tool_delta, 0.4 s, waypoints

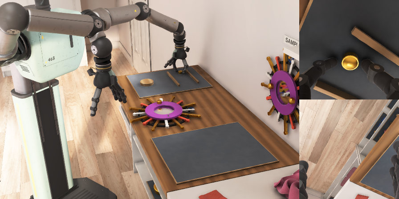R -193 671 1359, 0 100 0, 63 0 77, 126, tips 0 -75 145, 23 74 147, 0 74 147, -23 74 147. L 151 914 2296, 0 100 -1, 71 0 -70, 36, tips 0 28 145, 23 -103 129, 0 -26 146, -23 -102 129. Base. Camera 939, -2 43 90, 100 4 0

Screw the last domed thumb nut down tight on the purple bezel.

R500499500500500500500 L500500500500500500492t500495500i500501500m500503500r500500500 B500500500
